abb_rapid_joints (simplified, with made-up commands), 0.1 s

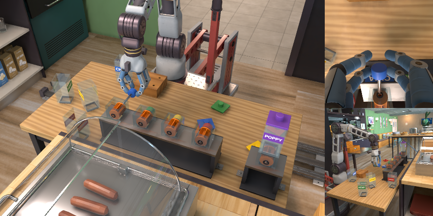R joints -13 6 106 -1 64 -83, 766 101 128, 6 0 -100, -12 99 0, 22, tips 18 -19 147, 18 19 146, -18 21 147, -18 -21 147. Torso joints 165. Base. Camera 1538 699 865, -65 -40 -65, -52 86 -1
MoveAbsJ [-13.0,5.6,106.4,-0.6,64.5,-83.4], v10, fine, tool0;
g_MoveTo 21.9;
Set_thumb [18.4,-19.3,146.8];
Set_index [18.4,18.6,146.4];
Set_middle [-18.4,21.2,147.0];
Set_ring [-18.4,-21.1,147.0];
Set_torso [164.6];
Set_base [0.0,0.0,0.0];

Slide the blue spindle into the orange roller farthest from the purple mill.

MoveAbsJ [-12.8,6.7,105.3,-0.5,64.3,-83.9], v60, fine, tool0;
g_MoveTo 22.2;
Set_thumb [18.4,-19.4,147.1];
Set_index [18.4,19.0,146.7];
Set_middle [-18.4,6.2,141.9];
Set_ring [-18.4,-5.1,142.0];
